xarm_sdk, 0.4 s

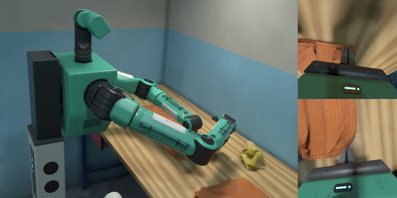R 675 -181 818, 0 41 -91, 100 1 0, 6. L 499 -178 818, 0 25 -97, -100 1 1, 2. Base. Camera -369 -1374 1696, 45 81 -37, 89 -46 6
right.set_servo_cartesian([675.2, -180.7, 817.7, -180.0, -24.4, 90.5])
right.set_gripper_position(48)
left.set_servo_cartesian([498.8, -178.0, 818.4, 179.6, 14.7, -90.8])
left.set_gripper_position(15)
base.move(0.0, 0.0, 0.0)

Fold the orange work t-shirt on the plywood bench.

right.set_servo_cartesian([673.8, -181.5, 812.5, -179.6, -24.2, 90.4])
right.set_gripper_position(55)
left.set_servo_cartesian([498.6, -177.2, 818.3, 179.5, 14.8, -90.8])
left.set_gripper_position(154)
